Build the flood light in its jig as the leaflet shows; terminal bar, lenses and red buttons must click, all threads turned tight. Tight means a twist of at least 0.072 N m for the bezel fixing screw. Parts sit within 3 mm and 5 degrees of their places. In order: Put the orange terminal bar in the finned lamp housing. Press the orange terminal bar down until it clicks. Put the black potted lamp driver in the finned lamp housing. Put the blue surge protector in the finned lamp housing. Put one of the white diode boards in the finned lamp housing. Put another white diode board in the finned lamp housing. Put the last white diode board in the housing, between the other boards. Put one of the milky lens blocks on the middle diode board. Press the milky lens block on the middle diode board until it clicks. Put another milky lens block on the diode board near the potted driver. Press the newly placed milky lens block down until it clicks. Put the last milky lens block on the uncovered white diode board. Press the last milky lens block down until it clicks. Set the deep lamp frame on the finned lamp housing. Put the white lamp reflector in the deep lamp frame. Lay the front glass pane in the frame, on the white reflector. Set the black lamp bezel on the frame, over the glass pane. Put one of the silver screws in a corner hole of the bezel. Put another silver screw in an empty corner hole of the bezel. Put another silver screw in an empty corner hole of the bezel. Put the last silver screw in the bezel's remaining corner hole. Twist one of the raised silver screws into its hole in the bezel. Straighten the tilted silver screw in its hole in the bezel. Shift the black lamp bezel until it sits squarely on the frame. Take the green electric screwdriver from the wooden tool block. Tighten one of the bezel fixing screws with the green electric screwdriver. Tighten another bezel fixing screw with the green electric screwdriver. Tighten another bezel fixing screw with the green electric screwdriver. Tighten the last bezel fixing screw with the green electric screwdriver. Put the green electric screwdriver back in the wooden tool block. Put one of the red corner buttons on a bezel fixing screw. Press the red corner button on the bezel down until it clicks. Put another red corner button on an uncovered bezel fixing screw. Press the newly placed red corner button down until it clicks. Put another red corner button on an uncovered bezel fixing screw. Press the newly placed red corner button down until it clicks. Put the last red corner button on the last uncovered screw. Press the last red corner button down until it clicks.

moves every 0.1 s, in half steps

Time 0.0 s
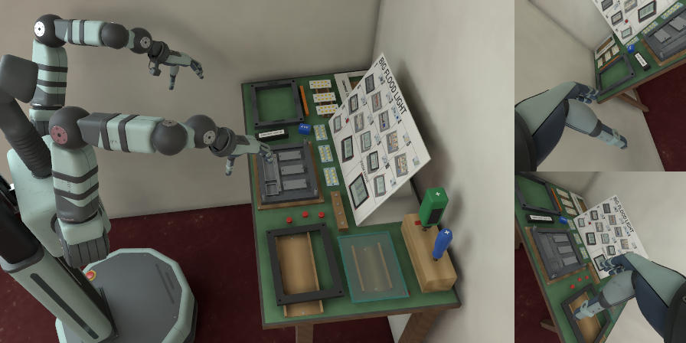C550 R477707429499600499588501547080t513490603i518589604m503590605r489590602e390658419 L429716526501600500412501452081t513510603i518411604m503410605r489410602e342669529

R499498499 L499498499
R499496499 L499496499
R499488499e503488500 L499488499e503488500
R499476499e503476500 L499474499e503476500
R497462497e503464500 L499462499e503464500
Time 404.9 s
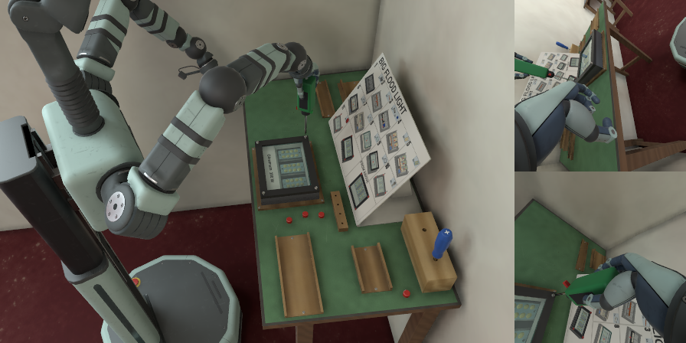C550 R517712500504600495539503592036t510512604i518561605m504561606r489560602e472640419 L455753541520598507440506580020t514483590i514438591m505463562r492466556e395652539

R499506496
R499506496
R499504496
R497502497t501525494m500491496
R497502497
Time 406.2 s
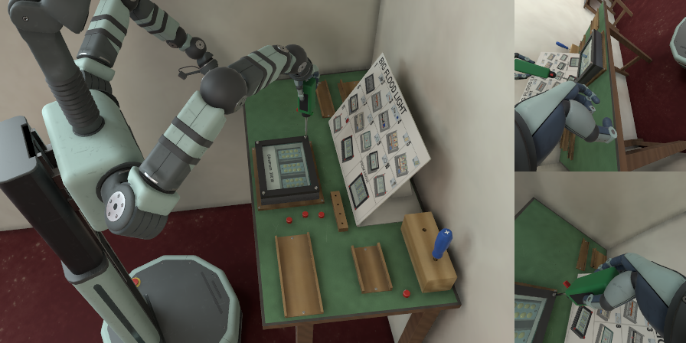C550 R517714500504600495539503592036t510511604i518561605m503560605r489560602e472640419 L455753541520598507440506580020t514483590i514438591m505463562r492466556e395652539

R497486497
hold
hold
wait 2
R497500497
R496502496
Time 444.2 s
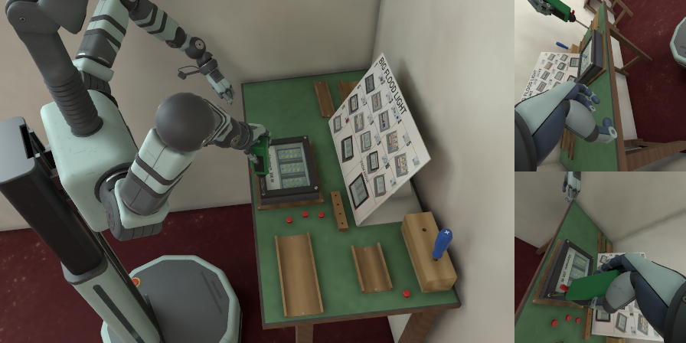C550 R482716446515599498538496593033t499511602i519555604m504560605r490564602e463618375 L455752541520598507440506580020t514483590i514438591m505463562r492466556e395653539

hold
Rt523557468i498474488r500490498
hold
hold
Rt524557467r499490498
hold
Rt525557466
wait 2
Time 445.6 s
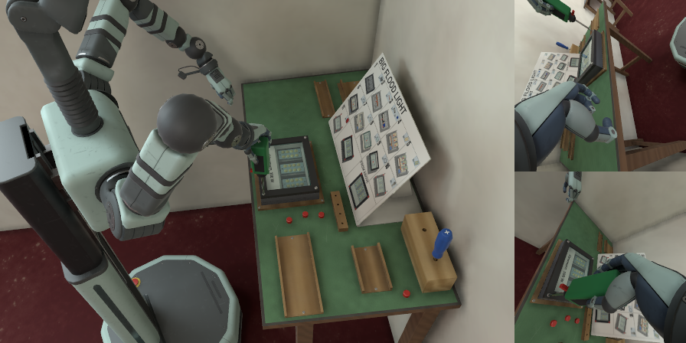C550 R482716446515599498537496593034t503511603i518556604m504559605r490563602e464618374 L455752541520598507440506580020t514483590i514438591m505463562r492466556e395653539

R498506491499498501500
R498504491499488501500
R498502491499478501500
R496500490497472500500
R496498490499468499500i499471486
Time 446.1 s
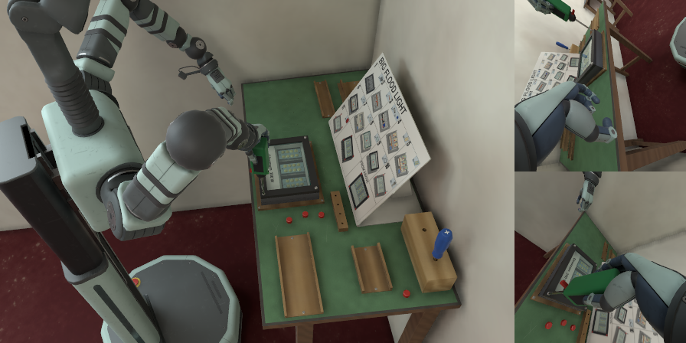C550 R482715445516599500518498598035t511511604i518559605m503559605r489560602e467621368 L455753541520598508440506580020t514483590i514438591m505463562r492466556e395653539

R495498491500468500500
R496498493500468500500t513557465i499468485
R498498494500470500500
R498498494500472500500t507556467i500466485r500495499
R498498494500476500500
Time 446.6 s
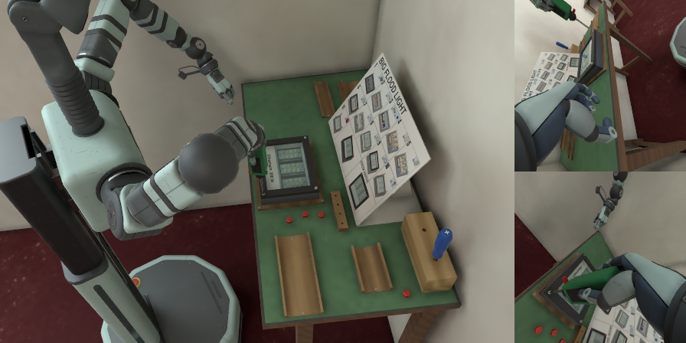C550 R482715444515599504491498600033t522513604i517561605m503558605r489556601e471626361 L455753541520598508440506580020t514483590i514438591m505463562r492466556e395652539

R496498496500478500500t501555468i500465484r500497500
R496498496500480500500
R499498496500482500500t498553469i501463483r500497500
R499498496500484500500t496553468i501463482r500497499
R499498496500486500500
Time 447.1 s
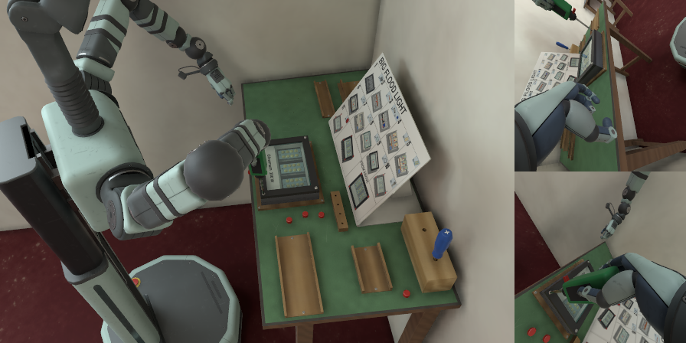C550 R481715444514599506472498596032t524514604i516562606m502557605r489553601e473628359 L455752541520598508440506580020t514483590i514438591m505463562r492466556e395652539

R499496496500486500500t494553469r501497499
R497496497500488500500
R499498499500490500500t494554468
R499498499500492500500
R497498497499492499500t494554468
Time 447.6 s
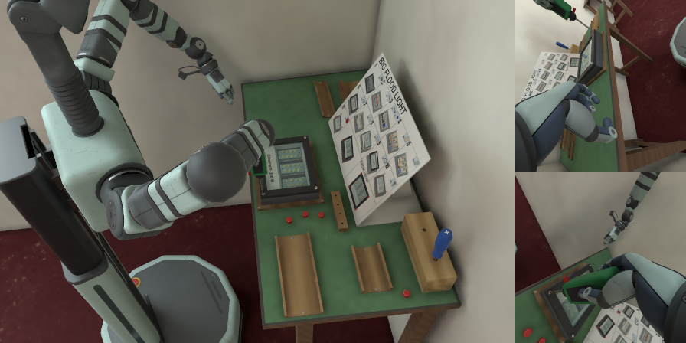C550 R481715444513599508463498593033t522514604i516562606m502558605r489554601e474629359 L455752541520598508440506580020t514483590i514438591m505463562r492466556e395652539

hold
Rt494554468
R500498497t499555468i499465483m502480491
hold
hold
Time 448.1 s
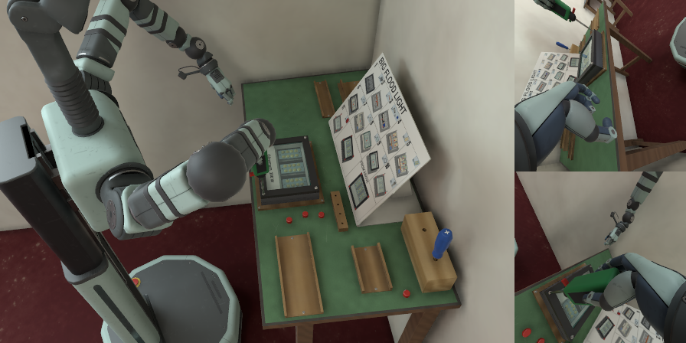C550 R481715444513599508462498593035t512513604i518561605m504560606r489559602e474629359 L455753541520598507440506580020t514483590i514438591m505463562r492466556e395652539

R499498499499506501500
R499498499499514501500
R499496499499514499500
R499496499499510499500t503555469i498467485
R499496499499508499500
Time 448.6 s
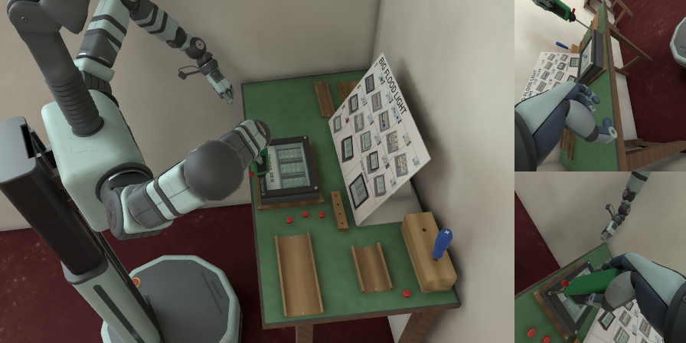C550 R481715444513599506473497596035t507512604i519560605m504560606r489561603e473628359 L455753541520598507440506580020t514483590i514438591m505463562r492466556e395653539

hold
R500496497499502499500
hold
hold
R497496497499506499500
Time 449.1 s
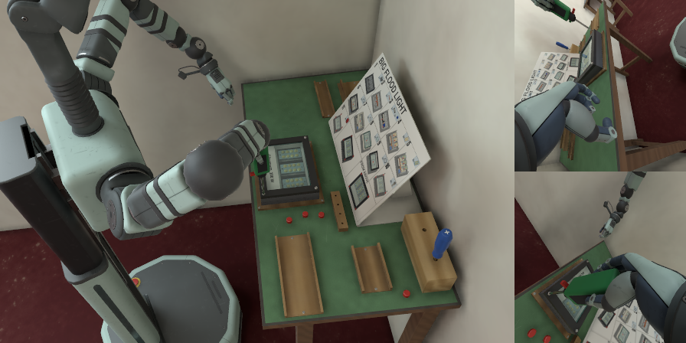C550 R481715444513599507476497597034t506512604i519559605m505560606r489561603e473628359 L455753541520598507440506580020t514483590i514438591m505463562r492466556e395652539

R497496497499512499500
R499496499497512500500
R500496497497510500500t510555470i497470486r501489497
R500496497497508497500
R499496496497506497500e498498504
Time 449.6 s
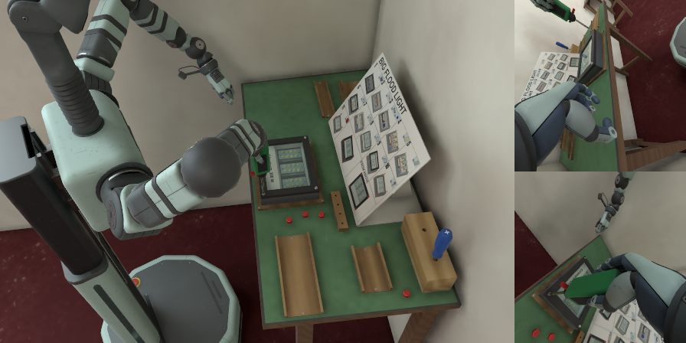C550 R481715444514599506486496599034t503513603i519558605m505560606r490563603e472627360 L455753541520598507440506580020t514483590i514438591m505463562r492466556e395652539

hold
Rt513555470r500489497
hold
hold
R499498496496496498500t515555470m499478491r500489497
R500498494496492498500
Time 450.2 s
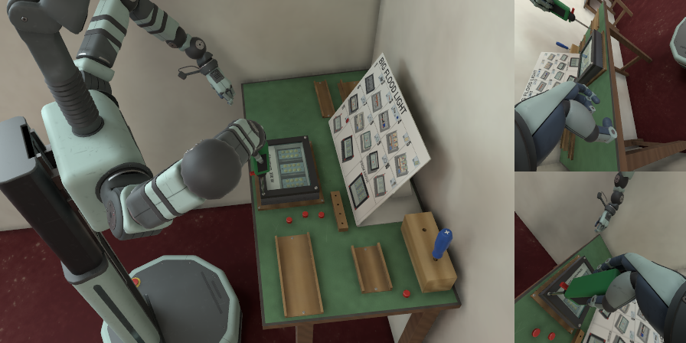C550 R481715444514599505486496599034t502513603i520558605m505561606r490563602e472628359 L455753541520598507440506580020t514483590i514438591m505463562r492466556e395653539

R500498494497492500500
R499500496499494499500
R499500496499496499500t513556469r500491498
hold
hold
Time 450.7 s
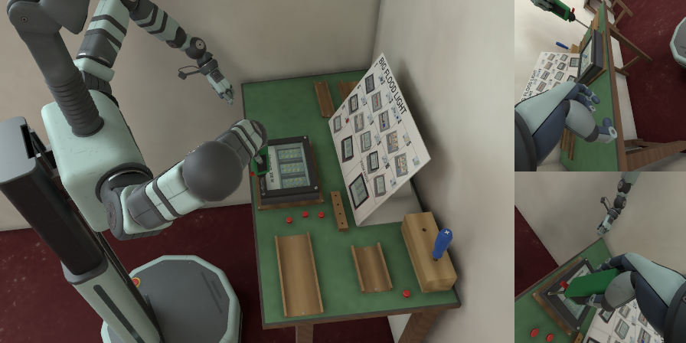C550 R481715444513599506481497598034t505512604i519558605m504560606r490562602e473628359 L455753541520598507440506580020t514483590i514438591m505463562r492466556e395653539

hold
R497494497t512552475i497473489m500481492r500492498
R496490498500498500500t511546481i497477491m499483493r500493499
R494486500t509540486i498481493m499485494r500495499
R497482500t508537488i498482494m500486495
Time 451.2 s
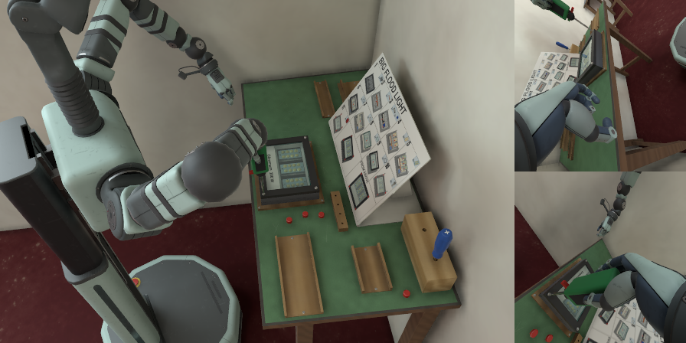C550 R481714444513599506480497598035t510512604i518560605m502560606r489561602e472628358 L455753541520598508440506580020t514483590i514438591m505463562r492466556e395653539

R497472500t505534490i500482495m501488496
R497462500t502533491i499483495r500497500
R496456498t501531492i500483495r500498500
R497456497t500530492m500489496
R499468499t501530493i500484496
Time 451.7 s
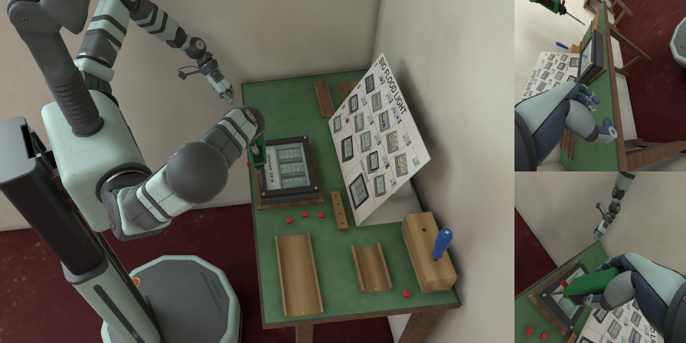C550 R481705444513599506480497598036t510511604i518560605m503560606r489561602e468625356 L455753541520598508440506580020t514483590i514438591m505463562r492466556e395653539

Ri499485496m500490497
Rt502529493i499486496
hold
Rt501529493
hold
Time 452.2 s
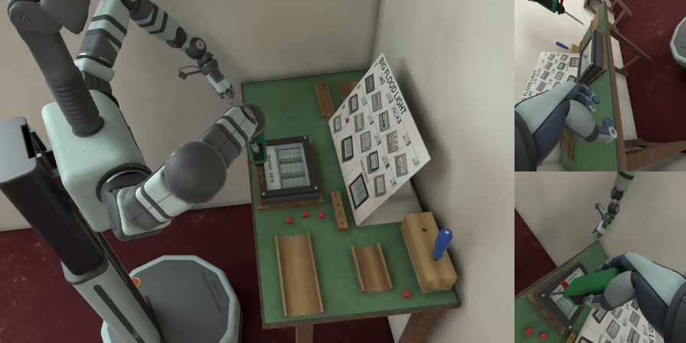C550 R481704445513599506480497598036t509511604i518560605m503560606r489561602e467625356 L455753541520598507440506580020t514483590i514438591m505463562r492466556e395653539

B502497500
Rt501528494 B509487500
B518473500
B526461499
B530456499
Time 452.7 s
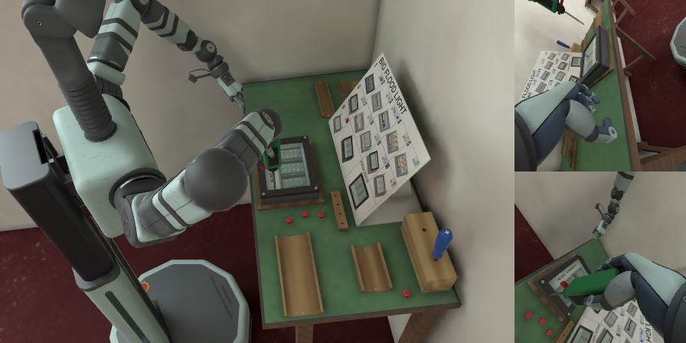C550 R489704440514599505480497598036t508511604i518559605m503560606r489561602e477625350 L464753536521598507440507580020t514483590i514438591m505463562r492466556e405653534

B530457499
B524464499
B515477500
hold
hold
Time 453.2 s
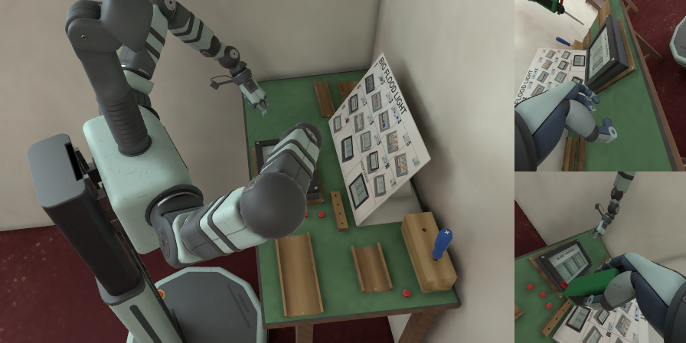C550 R508704429513599506480497598036t508511604i518559605m503560606r489561602e493624341 L483752525520598508441505580020t514483590i514438591m505463562r492466556e421652525

hold
hold
hold
hold
hold
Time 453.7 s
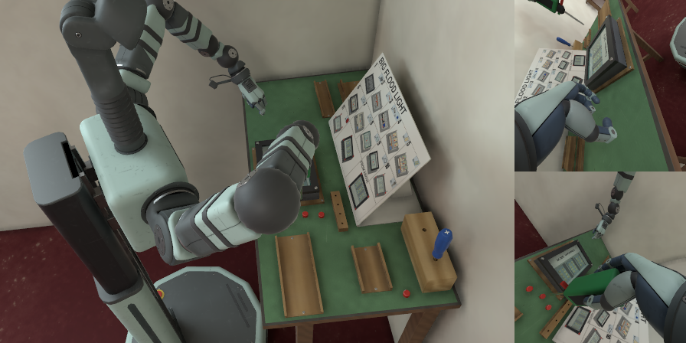C550 R507704430513599506480497598036t508511604i518559605m503560606r489561602e493625342 L482753526520598508441506580020t514483590i514438591m505463562r492466556e421653525

hold
hold
hold
R519494491
R545492484500502500500
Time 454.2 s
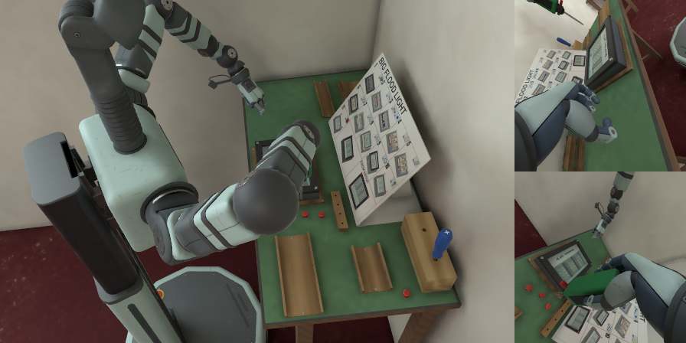C550 R509704430513599506480497598036t508511604i518559605m503560606r489561602e493625341 L481753527520598507441506580020t514483590i514438591m505463562r492466556e421653525

R568494477500504500500
R582498472500506500500
R591500470500506500500
R595500469499506499500
R595500469499506499500
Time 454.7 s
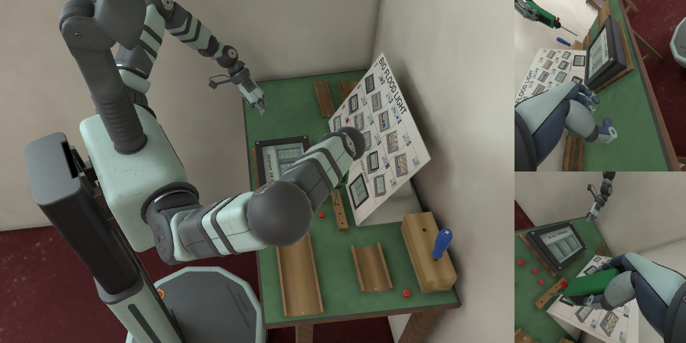C550 R529704424513599505484497599036t508511604i518559605m503560606r489561602e497629339 L481753526520598507441506580020t514483590i514438591m505463562r492466556e421653525

R595500469499506499500
R597498470500506500500
R597498470500506500500
R595500469500506500500
R594500470499506499500
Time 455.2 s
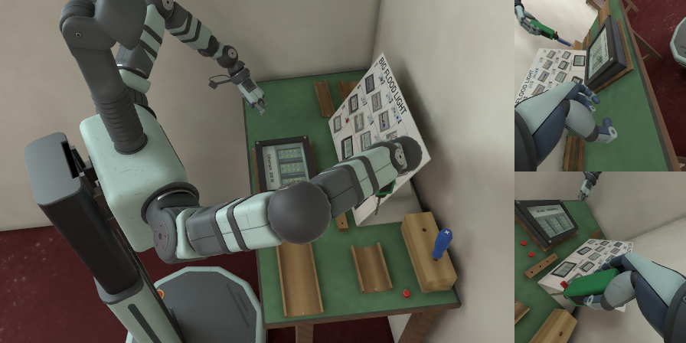C550 R557704416512599504490497599036t508511604i518559605m503560606r489561602e504634343 L481753526520598508441506580020t514483590i514438591m505463562r492466556e421652525

R594500470499506499500
R592500471500506497500
R590500471500506497500
R581500474500504500500
R562502480500504500500
